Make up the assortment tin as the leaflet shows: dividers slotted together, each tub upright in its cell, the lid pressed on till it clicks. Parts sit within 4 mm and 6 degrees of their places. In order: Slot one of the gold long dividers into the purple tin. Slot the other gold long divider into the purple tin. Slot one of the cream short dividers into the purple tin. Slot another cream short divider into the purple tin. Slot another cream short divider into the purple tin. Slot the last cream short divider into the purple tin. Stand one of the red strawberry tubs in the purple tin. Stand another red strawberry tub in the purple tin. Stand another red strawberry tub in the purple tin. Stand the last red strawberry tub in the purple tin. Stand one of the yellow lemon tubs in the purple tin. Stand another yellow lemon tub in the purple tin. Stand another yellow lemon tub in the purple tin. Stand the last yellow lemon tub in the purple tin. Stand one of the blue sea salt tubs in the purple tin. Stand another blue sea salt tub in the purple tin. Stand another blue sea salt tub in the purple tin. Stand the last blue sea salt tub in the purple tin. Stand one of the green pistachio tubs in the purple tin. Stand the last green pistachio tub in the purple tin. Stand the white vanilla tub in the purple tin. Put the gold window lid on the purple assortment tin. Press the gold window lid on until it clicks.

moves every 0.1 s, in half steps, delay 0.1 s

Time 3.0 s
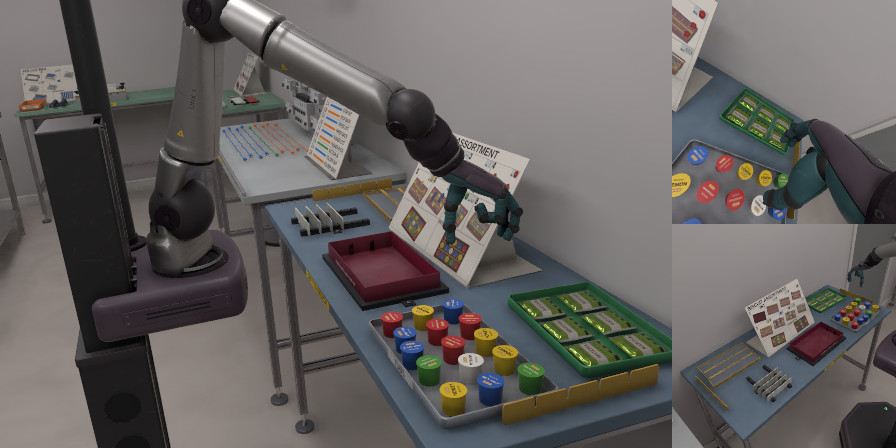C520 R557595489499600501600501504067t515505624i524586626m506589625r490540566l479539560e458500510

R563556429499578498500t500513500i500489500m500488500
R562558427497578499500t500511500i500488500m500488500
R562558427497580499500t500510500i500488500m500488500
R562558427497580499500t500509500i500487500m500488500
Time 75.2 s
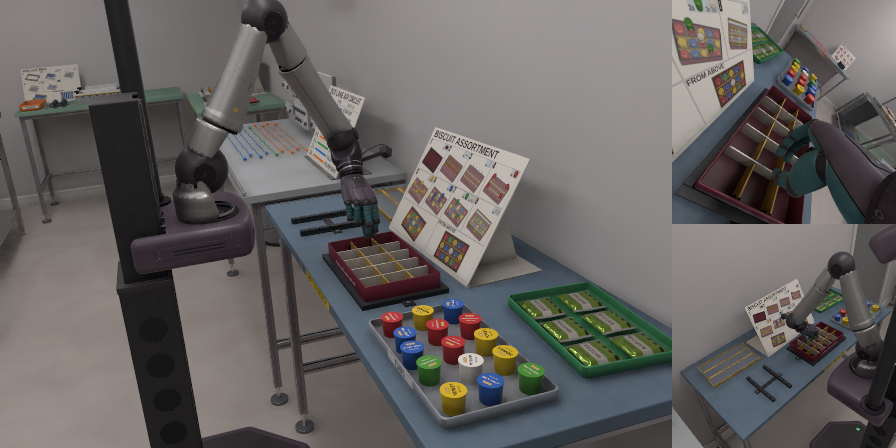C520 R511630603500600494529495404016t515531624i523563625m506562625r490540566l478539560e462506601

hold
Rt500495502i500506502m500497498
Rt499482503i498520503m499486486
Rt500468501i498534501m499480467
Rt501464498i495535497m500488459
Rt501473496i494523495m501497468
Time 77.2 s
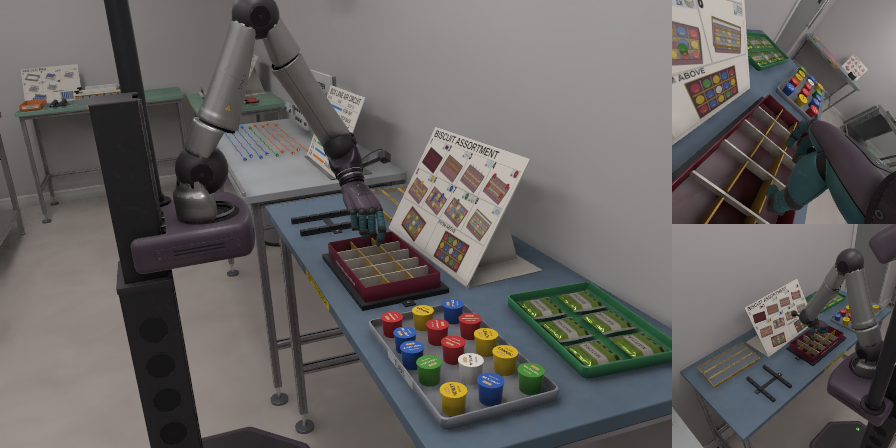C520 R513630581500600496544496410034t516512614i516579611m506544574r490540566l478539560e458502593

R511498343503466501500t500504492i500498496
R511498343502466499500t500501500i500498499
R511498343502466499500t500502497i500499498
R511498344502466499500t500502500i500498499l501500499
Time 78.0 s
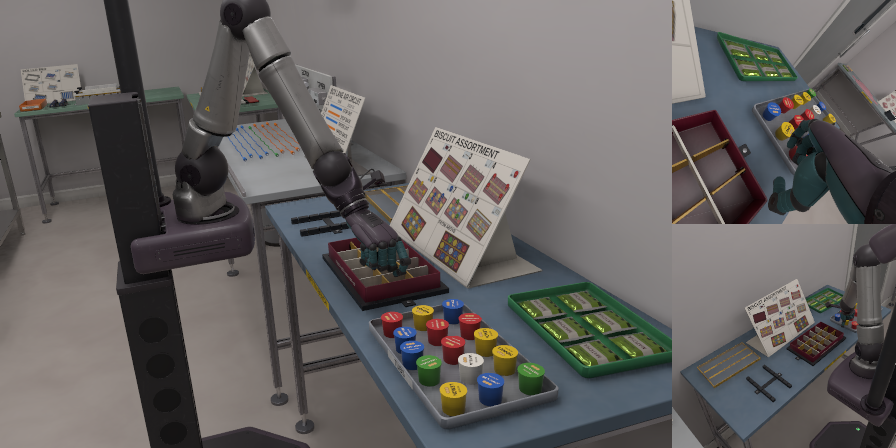C520 R518630533500600499573499432028t516517607i516577607m506544574r490540566l479539559e456503572

R506512367502472499500i500501500m500500501
R506518397502478499500
R504520431
R503520465499492498500
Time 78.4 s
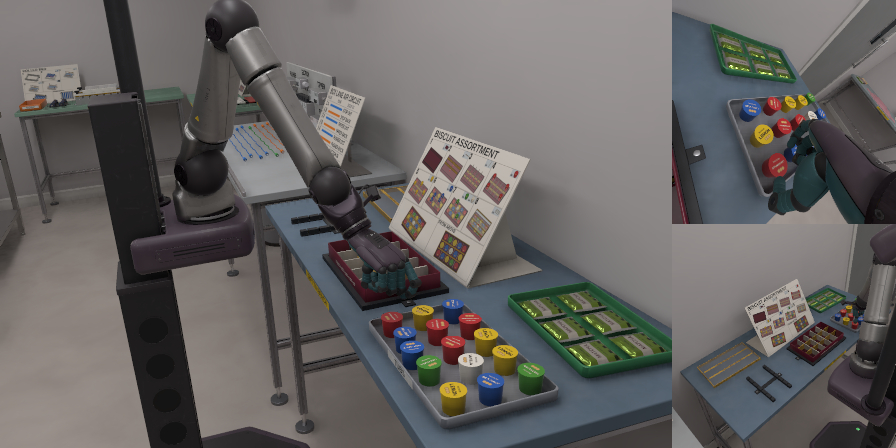C520 R519633515499600500582501442029t516517607i516578607m506544575r490541566l479539560e453508552

R501516485
hold
R499504498
hold
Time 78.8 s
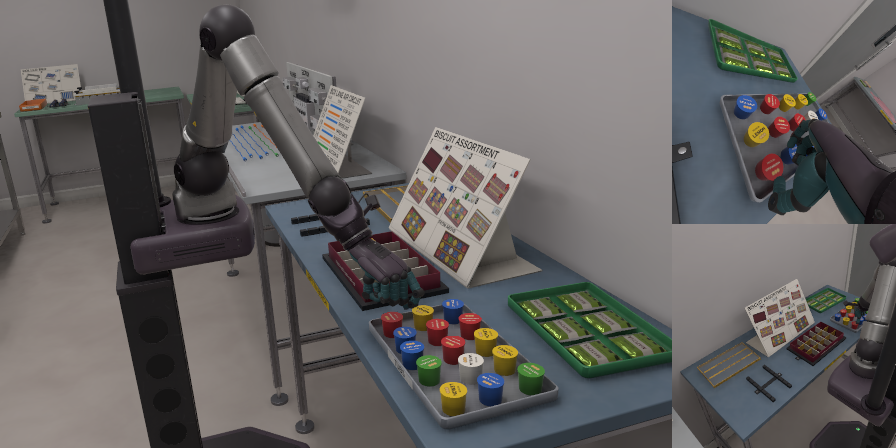C520 R519635513500600500582500443029t516517607i516578607m506544575r490541566l479539560e452509548

hold
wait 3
R497500505
hold
hold
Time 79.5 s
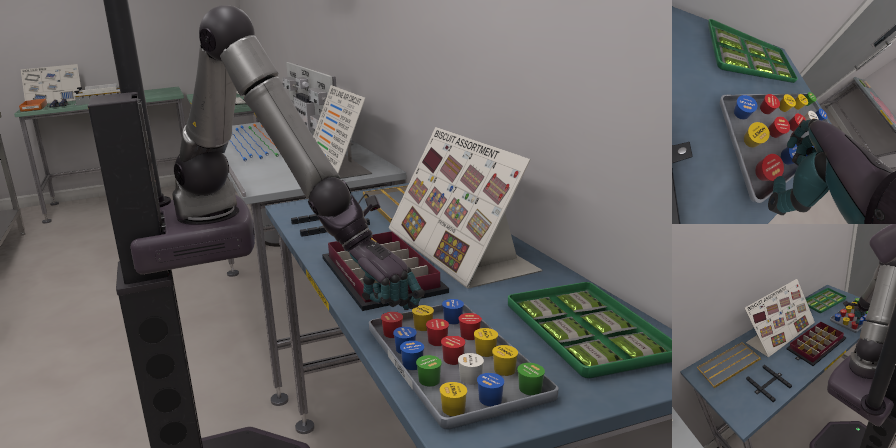C520 R519635513500600500582500443029t516517607i516578607m506544575r490541566l479539560e452510547

hold
hold
R498506501
R496514501
R496526501
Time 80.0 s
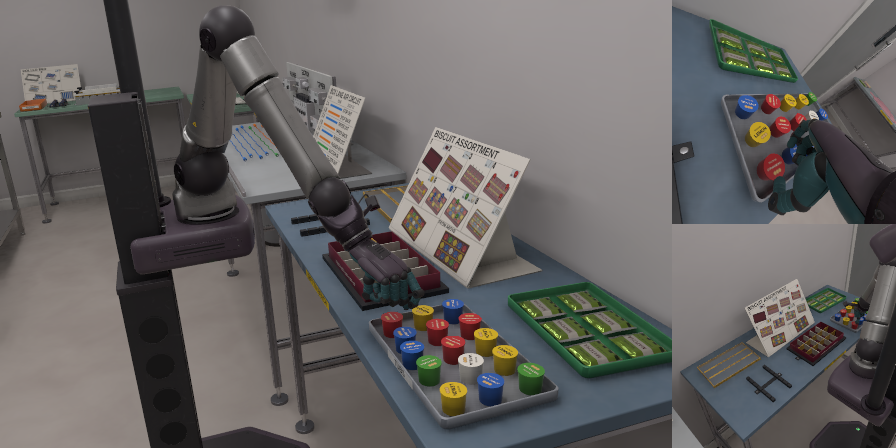C520 R519636513500600500582500443029t516517607i516578607m506544575r490541566l479539560e452510547

R497534503
R499532503
R499526503
R498514501
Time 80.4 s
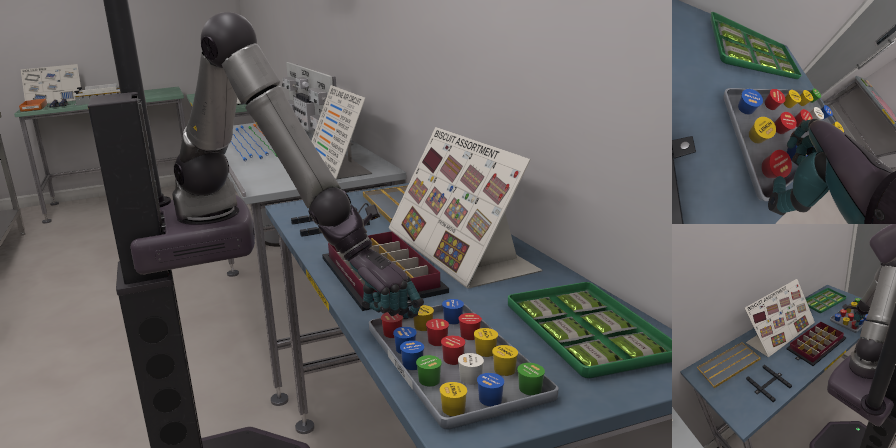C520 R519641513500600500582500443029t516517607i516578607m506544575r490541566l479539560e453513542

hold
hold
hold
Rt501505499i501495500
hold
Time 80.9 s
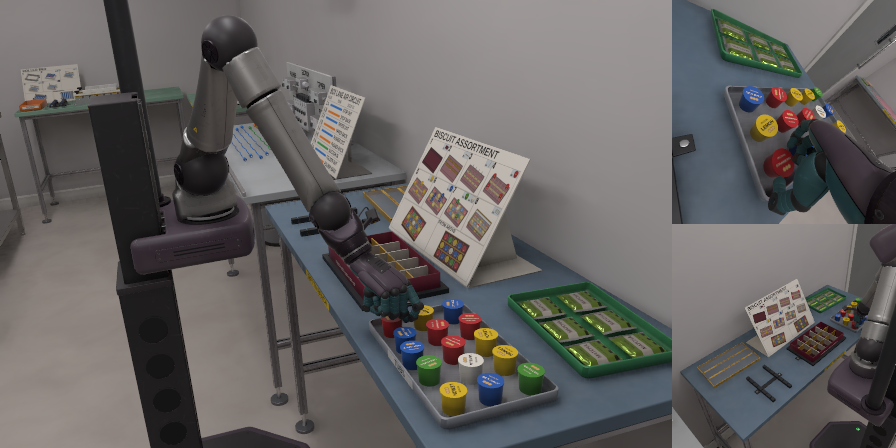C520 R519642513500600500582500443027t516518607i516577608m506544575r490541566l479539560e453514542

Rt501505500i500495500
Ri500495500
Ri500495500
Rt500499500i500499500m500500499l500500499
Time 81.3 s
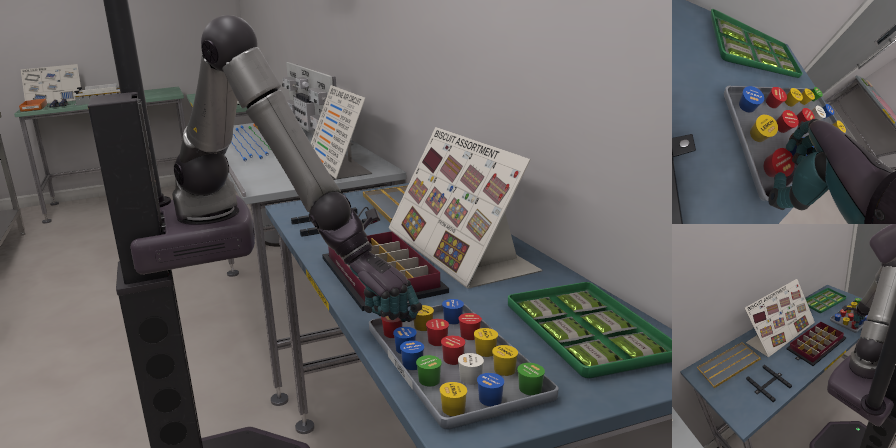C520 R519642513500600500582500443021t517521607i517571608m506544575r490541566l479539560e453514542

Rt500502499i501497499m500500497r500500497l500500497
Rl501500497
R498498501t500505499i500496499m500500497r500500497
R498486501i500495499m500500497r500500497l501501497
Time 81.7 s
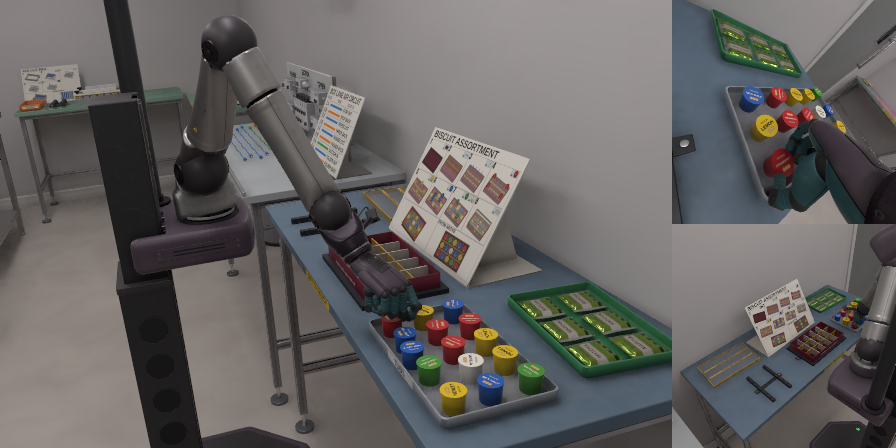C520 R519642513500600500582500443021t517521607i517571608m506544572r490540563l479539557e453514542

R499468503m500500497
R502440506m500500497r500500497
R506418517m500500497r500500497l500500498
R516420549501498497500
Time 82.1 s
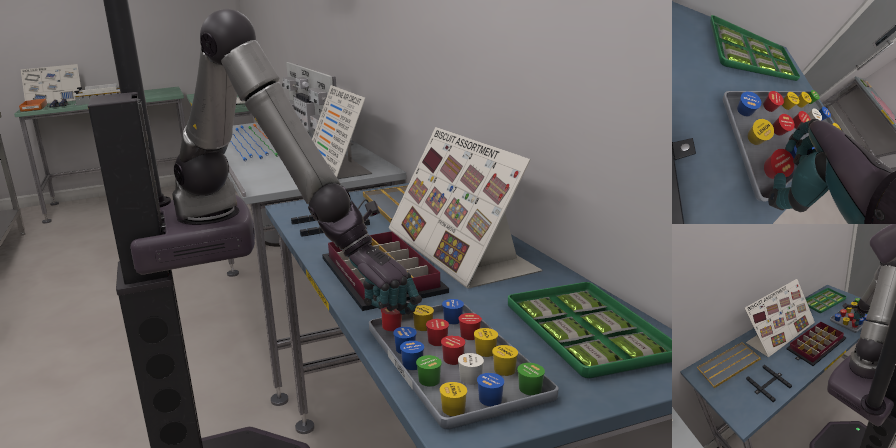C520 R519635514500600500582500443021t517521607i517571608m506544568r490540560l479540554e452509548

R531438587501494496500m500500497r500501498l500501498
R544464618500490494500
R552482637499488492500
R554492644499488492500
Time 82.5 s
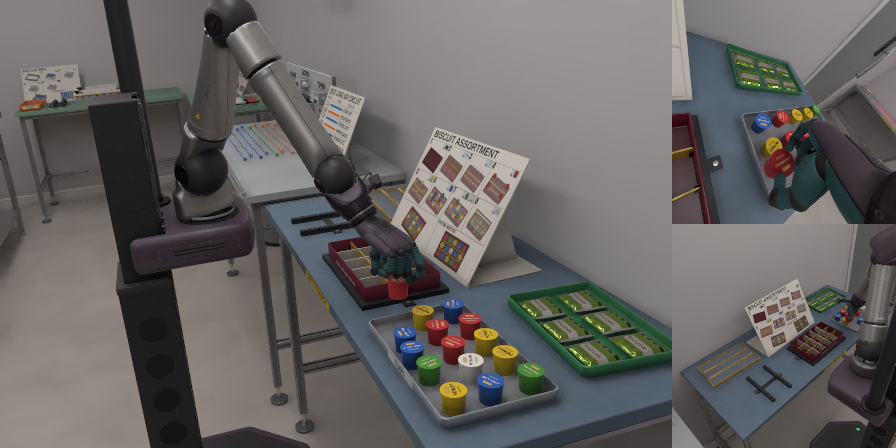C520 R525627529503600500585497447021t517521607i517571608m506544565r490541558l479541552e453504562

R555498646499488492500
R551502641499490492500
R548504632500490494500
R537508604500492494500
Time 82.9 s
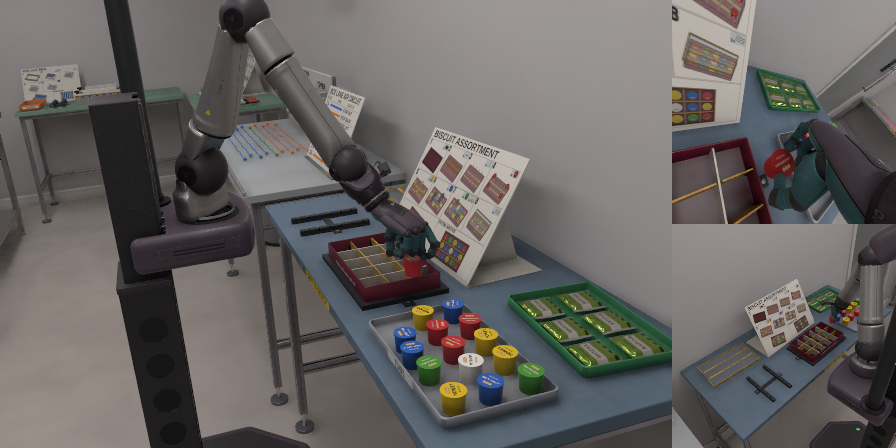C520 R534627552508600500587493452021t517521607i517571608m506544565r490541558l479541552e458503573

R527510573
R513512540
R504510518
R499508504
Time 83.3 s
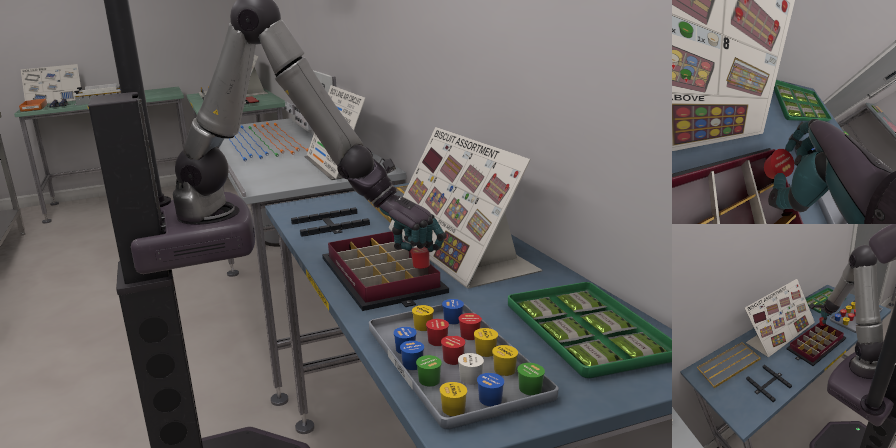C520 R538629561509600500588492454021t517521607i517571608m506544565r490541558l479541552e462505577

R498504501
hold
hold
hold
R498508501501498497500
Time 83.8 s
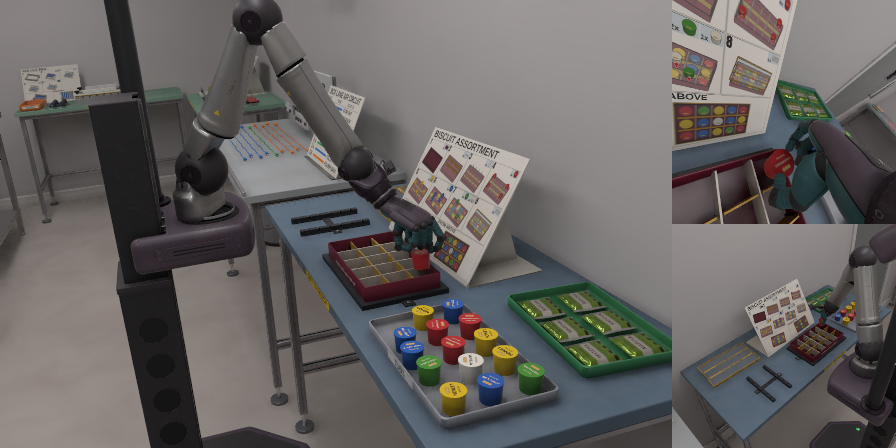C520 R538630562509600500588492454021t517521607i517571608m506544565r490541558l479541552e462505576

R498518501505498496500
R498532501
R498540501
R501544502
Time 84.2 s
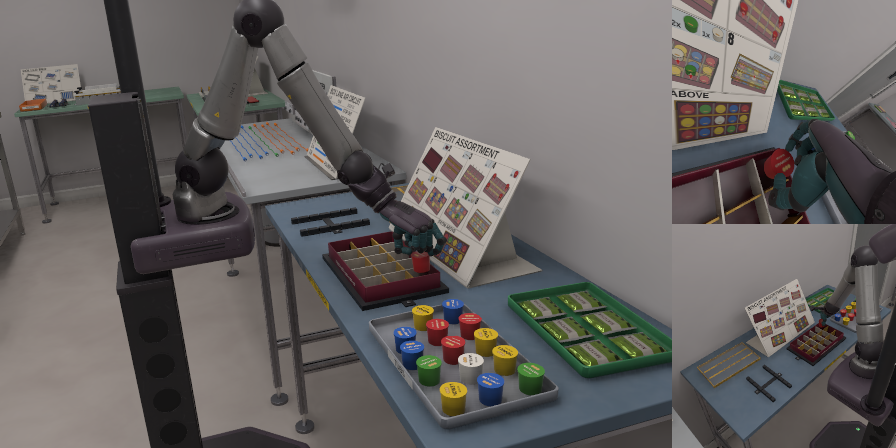C520 R538632562510599502589491455021t517521607i517571608m506544565r490541558l479541552e464506572

R498544501
R498536501
R497526499
R498514501
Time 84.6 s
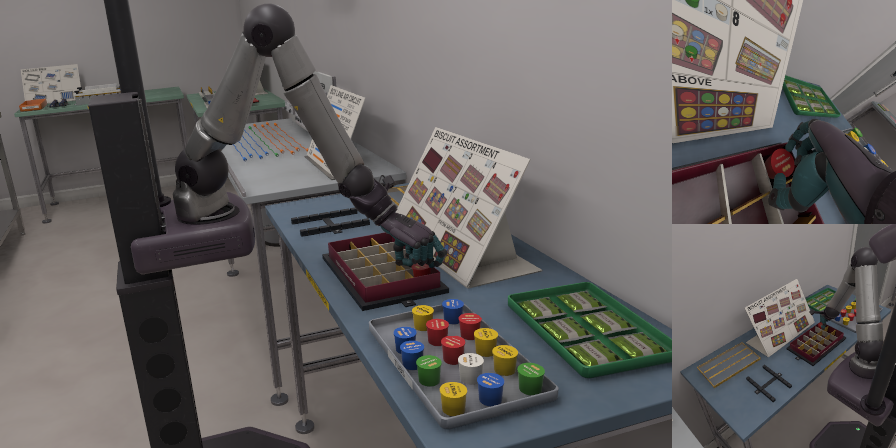C520 R538639562511599502589492455021t517521607i517571608m506544565r490541558l479541552e469511568

hold
R498502501
hold
hold
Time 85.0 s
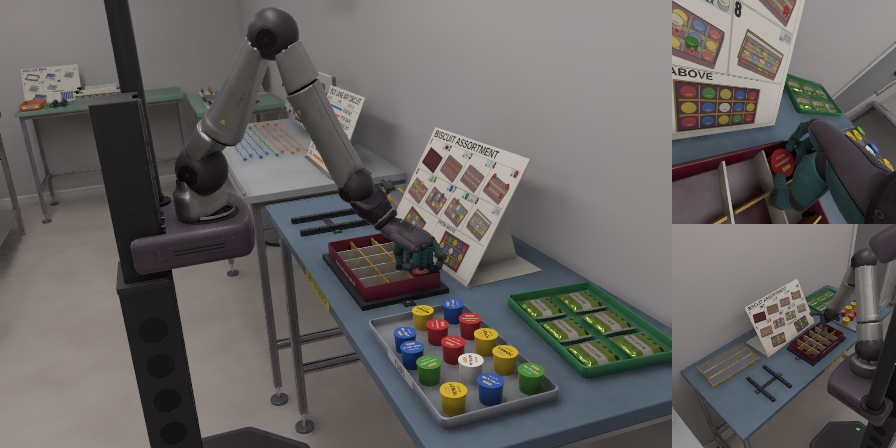C520 R538641562511599502589491455021t517521607i517571608m506544565r490541558l479541552e470512567

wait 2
Rt500502499i500498499
Rt499500500i500499500
Rt500498500i500502500
Rt499495500i499504500
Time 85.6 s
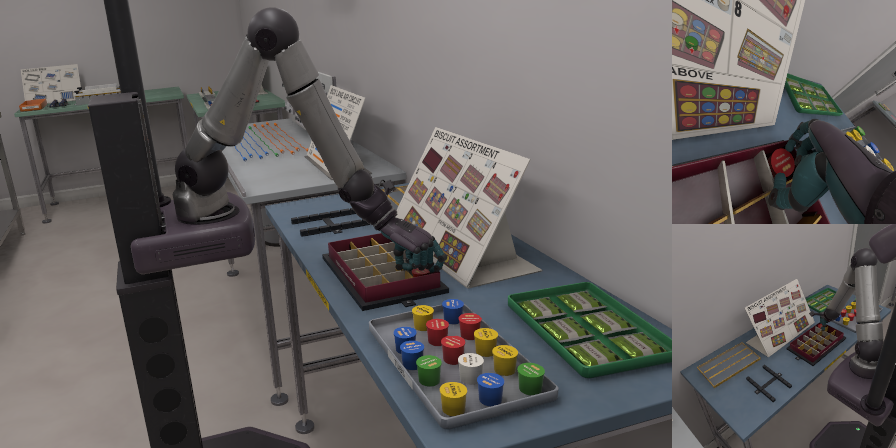C520 R538641562511599502589492455021t516521607i517571608m506544565r490541558l479541552e470512567

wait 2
Ri500501500
Rt500498501
R498492501
R498480501
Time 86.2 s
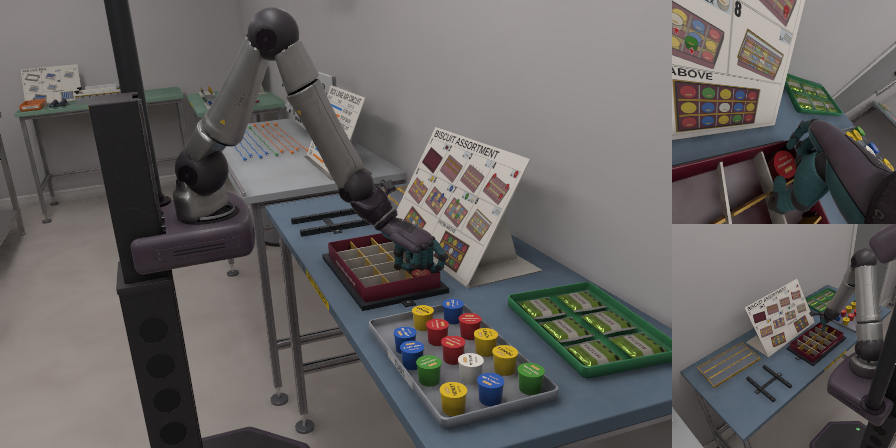C520 R538641562511599502589492455027t516517607i516575608m506544565r490541558l479541552e470512567

R499462485
R499444458499500503500t500500499i500501500m500500502r500500501l500500501
R499444422t500501499i500501499m500500505r500500502l500500503
R501458388499500504500t500502499m500500506r500499506l500499503
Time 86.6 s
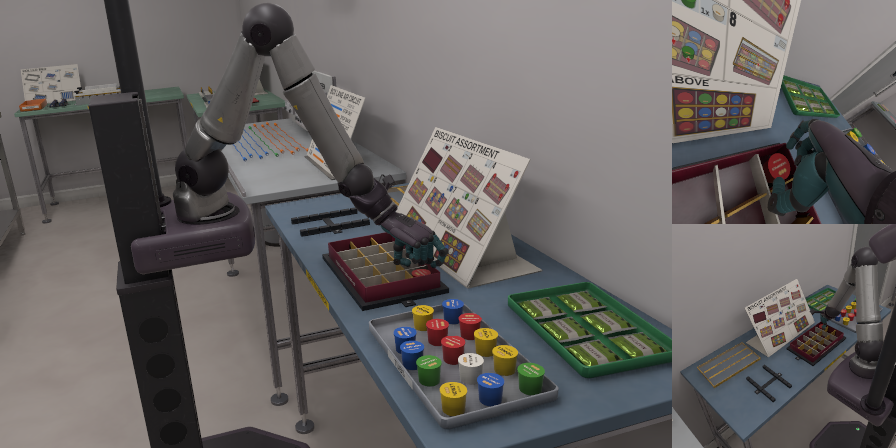C520 R538635559510599502589492455029t516516607i516576608m506544566r490541558l478541553e465508569

R502476362498500507500m500500506l500500503
R502488348499500509500m500500504r500499504l500500502
R502494341499502509500m500500503r500500502l500500502
R499498340499502509500r500500502
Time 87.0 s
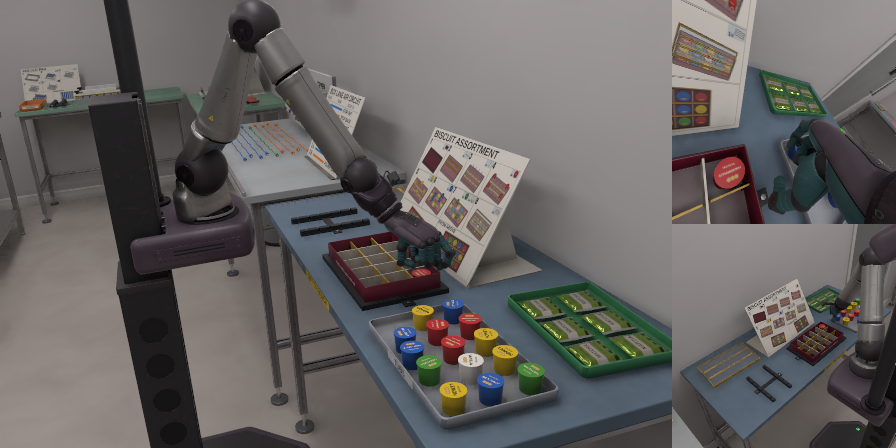C520 R539631538506600501589495455027t516518606i516576607m506543573r490540564l478541556e462509560

R501502344498500507500i500499500l500500501
R499506353498500507500l500500501
R499510376497500505500l501499502
R499516410497500505500
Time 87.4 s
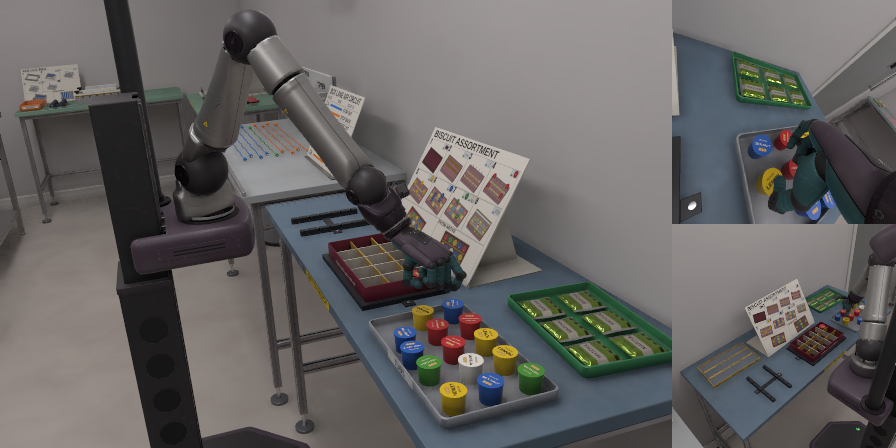C520 R539632513502600501589499455027t516518606i516576607m506543574r490540566l478540558e461514548

R499516446l500499501
R499514473
R499510490
hold
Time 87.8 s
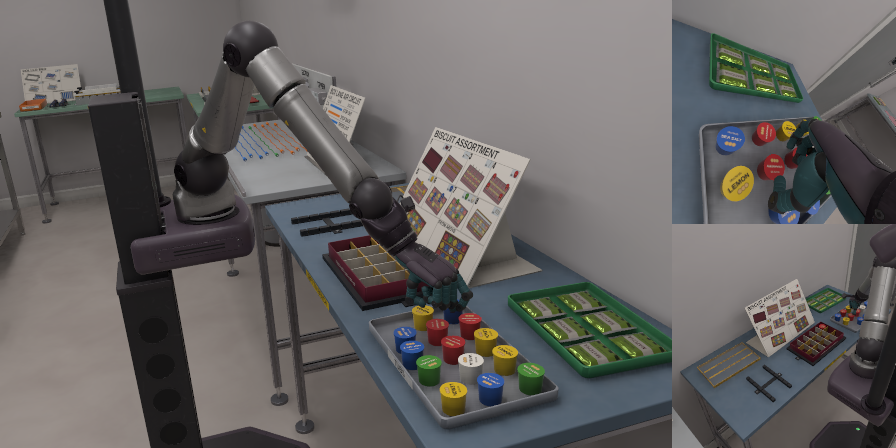C520 R539634504500600500589500455027t516518606i516576607m506543574r490540566l478539559e462517544

Rl501500500
hold
hold
R497506503t500498500i500502500
R496514501
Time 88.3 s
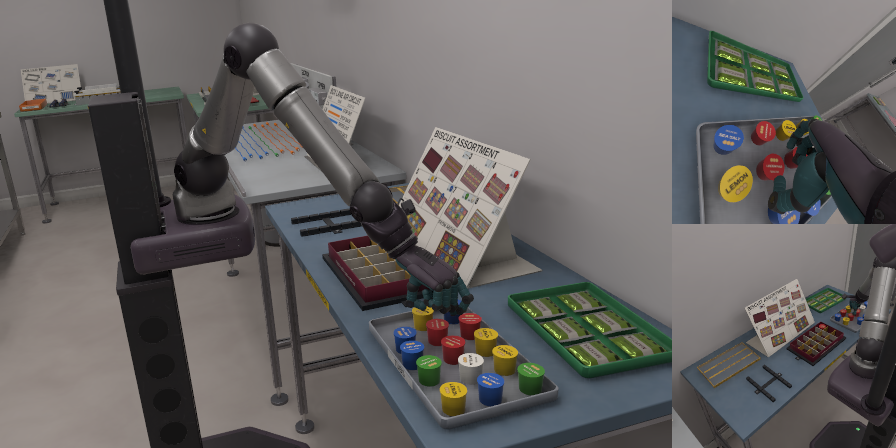C520 R539635504500600500589500455027t516518606i516576607m506543574r490540566l479539559e463518543

R496528501
R496534501
R496534501499502498500
R498524501
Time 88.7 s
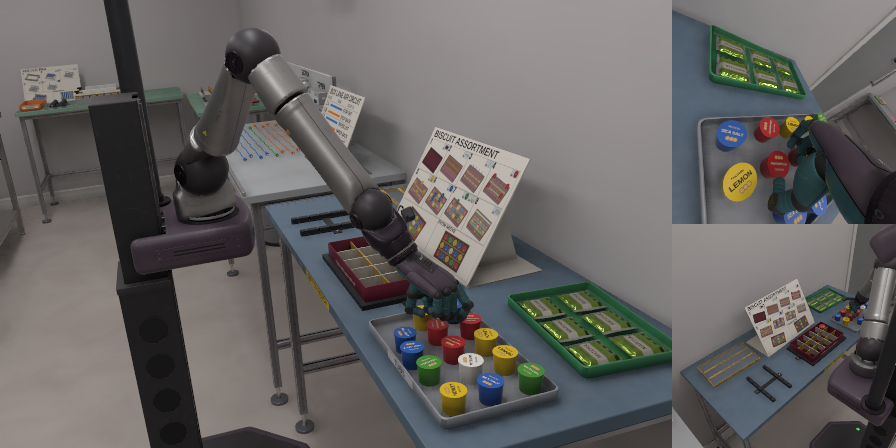C520 R539640504500600500589500455029t516516607i516577607m506543574r490540566l479539559e463520541

R498514501
R499506503
hold
hold
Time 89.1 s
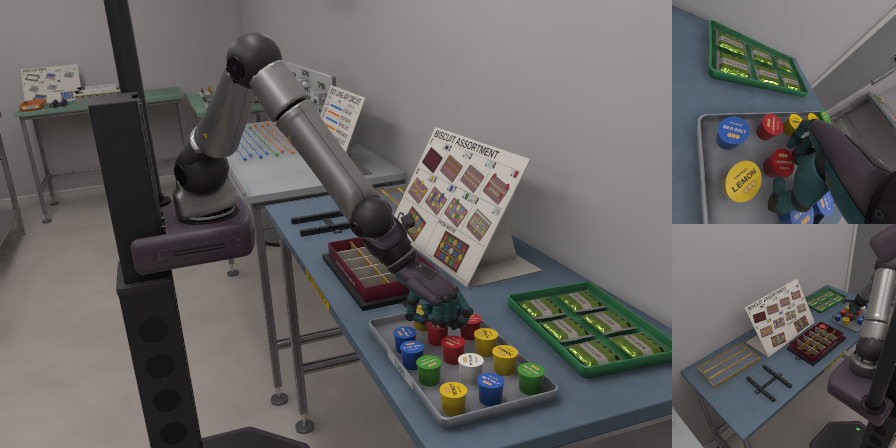C520 R539642504501600500589499454029t516516607i516577607m506543574r490540566l479539559e464522539

hold
Rt500505499i500495500
hold
Rt501505500i501495500
Rt501503500i501495500
Rt500498500i500499500
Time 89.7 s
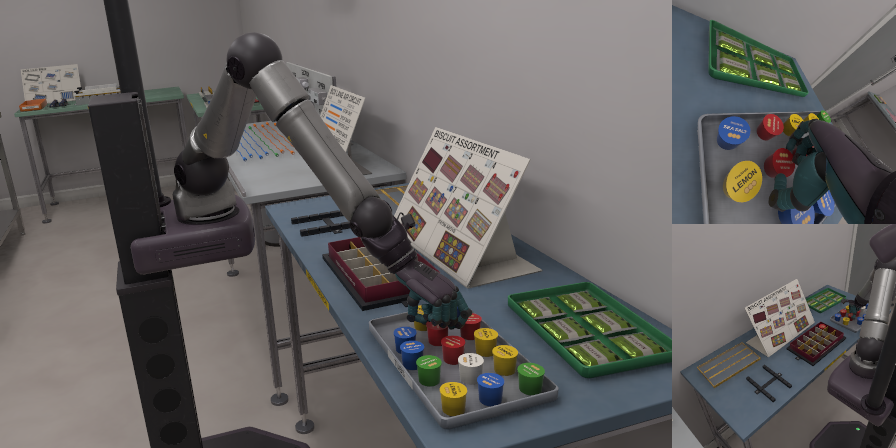C520 R539642504501600500589499454022t516521606i517572608m506543574r490540566l479539559e464522539

Rt500500499i500498499
R498496501t500502499i500497498m500500497r500500497l500500497
R498484501i500497499
R496464501t500503500i500497500m500500497r500500497
R494436508t500503499i501496499m500500497r500500497l500500498
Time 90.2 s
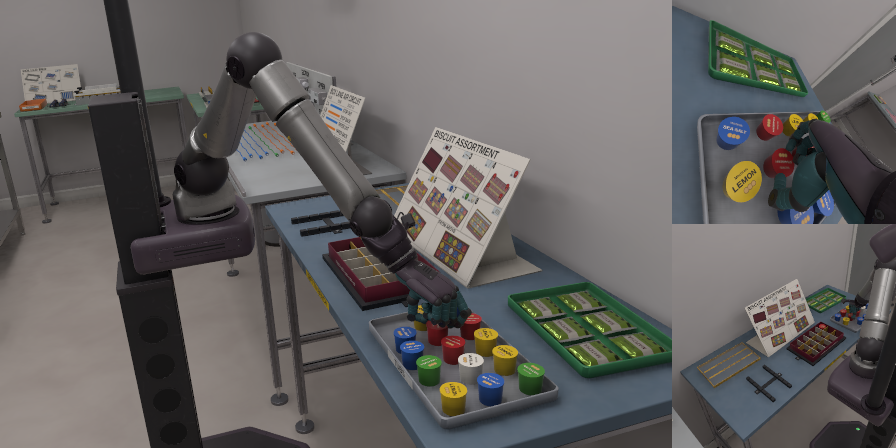C520 R539641504501600500589499454021t517521606i517571607m506544571r490540563l479539557e464521540

R489414523i501495499m500500497l501501498
R473420559503500501500t500503499m500500497r500500497l501501498
R456440597m500500497l500501498
R444466628
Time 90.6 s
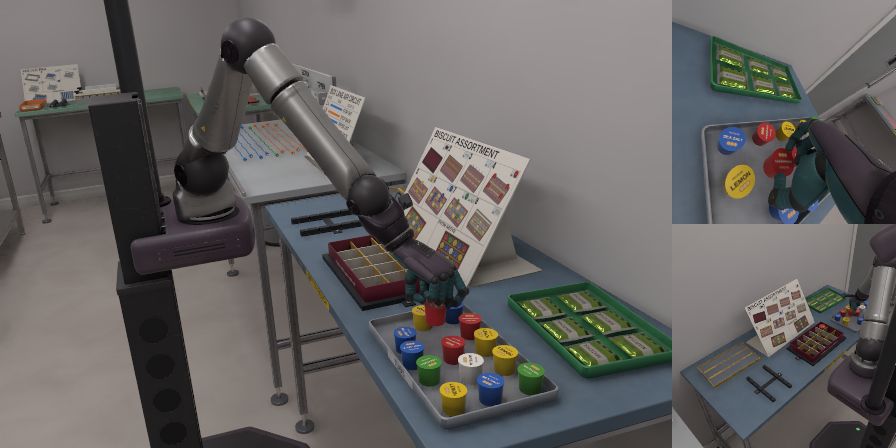C520 R537630509501600500589500454021t517521606i517571608m506544568r491540560l479540554e459511550

R436484644503498501500m500501497r499501498l500501498
R432494651503498501500
R432498656503500503500
R432498656503500503500r500502499
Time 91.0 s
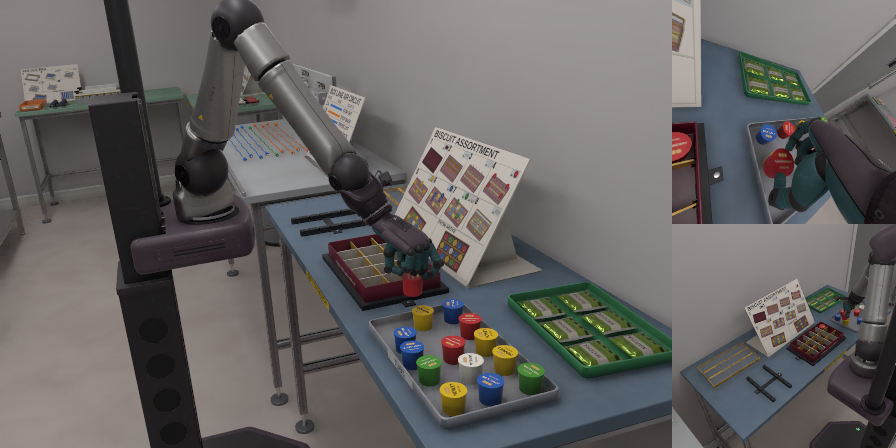C520 R529627528500600501589500454022t517521607i517571608m506544565r490541558l479541552e455505560

R432498656503500503500e466468600
R431498654e459472598
R430500652505500503500
R431500654
